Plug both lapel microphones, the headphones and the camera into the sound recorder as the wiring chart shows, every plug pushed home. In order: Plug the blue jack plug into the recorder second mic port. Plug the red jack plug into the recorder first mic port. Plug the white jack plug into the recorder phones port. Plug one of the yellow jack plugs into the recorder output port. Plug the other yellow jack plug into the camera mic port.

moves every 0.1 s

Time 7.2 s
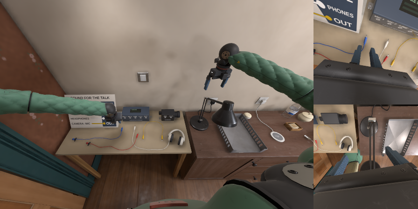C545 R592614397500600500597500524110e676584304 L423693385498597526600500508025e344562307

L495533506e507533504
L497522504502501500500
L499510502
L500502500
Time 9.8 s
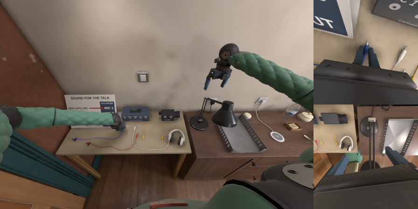C544 R592614397500600500597500524110e676584305 L423723389499597524600500504011e351588310

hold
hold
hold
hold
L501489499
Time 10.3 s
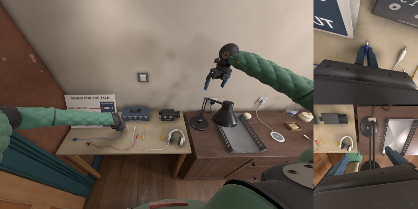C544 R592614397500600500597500524110e676584305 L423723389499597524600500504011e351588309

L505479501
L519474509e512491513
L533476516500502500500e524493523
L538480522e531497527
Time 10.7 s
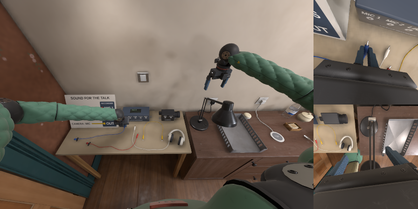C544 R592614397500600500597500524110e676584305 L433713394499597524600500503012e354584313

L533486524500502500500e530500524
L520492522
L507496517
L499498508
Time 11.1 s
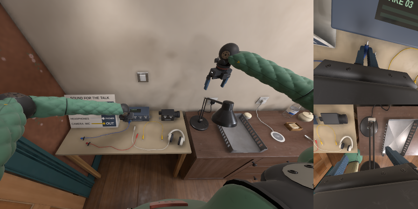C545 R592614396500600500597500524110e675584304 L439710402499597524600500502011e362583319

hold
L499498499
L500498499
hold
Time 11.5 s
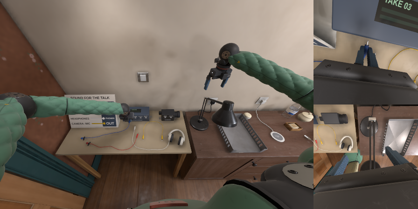C544 R592614396500600500597500524110e676584304 L440710403500597524600500502011e363583320

hold
hold
L500499499
hold
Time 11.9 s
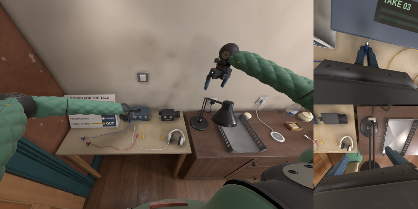C545 R592614396500600500597500524110e676584304 L440710403500597524600500502011e362583320

hold
hold
hold
L499498500
L498498502
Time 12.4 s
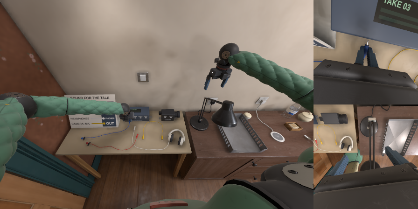C545 R592614396500600500597500524110e676584304 L440710403500597524600500502011e363583320

L498498503
L499499504
L499499506
L499498509
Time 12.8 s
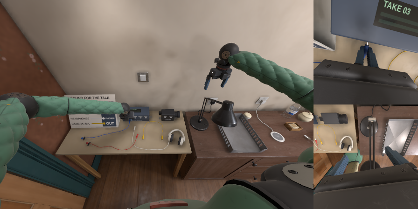C544 R592614397500600500597500524110e676584305 L440711406500597524600500501011e364584321

L499496512
L499496511
L499496511e510502506
hold
